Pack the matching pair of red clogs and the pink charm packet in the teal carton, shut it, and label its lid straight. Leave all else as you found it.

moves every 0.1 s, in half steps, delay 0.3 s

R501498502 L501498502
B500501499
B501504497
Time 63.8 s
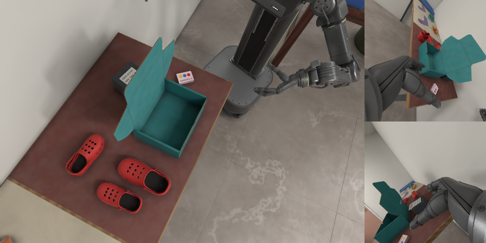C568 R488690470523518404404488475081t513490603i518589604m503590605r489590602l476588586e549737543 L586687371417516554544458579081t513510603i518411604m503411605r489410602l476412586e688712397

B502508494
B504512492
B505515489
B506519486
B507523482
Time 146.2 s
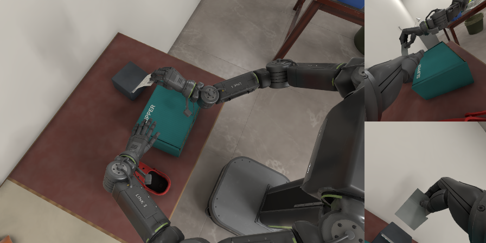C568 R491689362416543532460410516000t513537603i515545605m504544604r490538601l477542592e607690376 L484708311522594525479529407025t546413563i522379581m504371585r485378582l466397572e519656230

R572566438507490519500t500513494i503485493 L513528527
R554568456 L513530527
R540566472 L514530529l500499499
R528558484499498498500t499509496i503487494m500496498 L513528527l500499499
R520552490498500492500t498506498i503489496m500497499 L515528526
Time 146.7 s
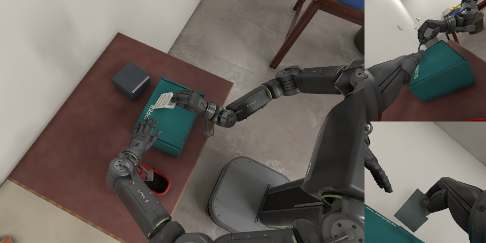C568 R508702347407527526474404508000t513537603i514544605m504544604r490538601l477542592e618697373 L486714316522594525479529407025t546413563i522379581m504371585r485378582l467397572e519658234

R515540495497500490500t498506497i501490496 L512522521l500499498
Rt498508497i497497499 L509514513
R505508497t499510496
Ri500495498m500495498l500499500 Ll499499499
R502500499 Ll499499499
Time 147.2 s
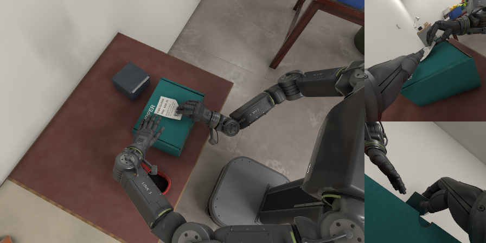C568 R512711346408531526470405509000t512535603i517543605m504545605r490539602l477542592e621699371 L488719321522594525479529407025t546413563i522379581m504371585r485378582l467397572e520661238

hold
R502500499 L504498504l500499498
R499500494500502500500 L512498521
R496500488500506500500 L524500539
R495500485500508500500 L531502554l500499499
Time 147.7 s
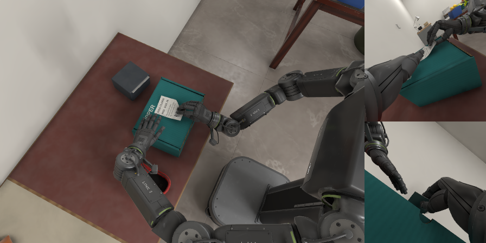C568 R512711345409531526470405509000t512535603i518543605m503545605r490539602l477541592e621699371 L488719321522594525479529407025t546413563i522379581m504371585r485378582l466396571e520661239

R494498483500508500500t501510496i499493497m501493496r500499499 L532508556l500499499
Rt501509497i499494498 L523518542
Rt501511496i499493497r500498499 L513528522l500499499
Rt501509497i499494498r500499500 L506532508
L503530501
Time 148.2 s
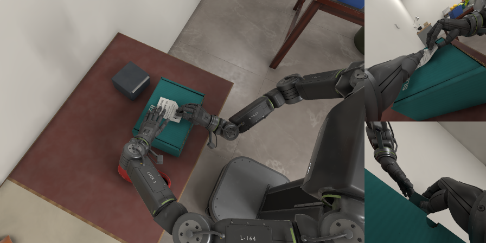C568 R511711343410531530470405510000t512535603i518543605m504545605r490539601l477541592e619700367 L493720330522594525479529407025t546413563i522379581m504371585r485378582l467396571e520663244

R502500499 L503526501
L502522499
L502516499m500501501
Lt501500500m499501502
Lm499501502r500503503l500501501
